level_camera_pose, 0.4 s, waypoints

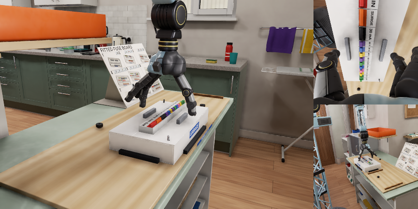R 35 240 795, 0 100 0, -91 0 42, 151, tips 0 -89 176, 30 124 157, 0 86 178, -30 124 157. Camera 352, 1 29 96, 100 -2 0
R509560449500600500409500542151t500500500i500500500m500500500r500500500

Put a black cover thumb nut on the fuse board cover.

R514560459500600501425500567122t500514500m500483500
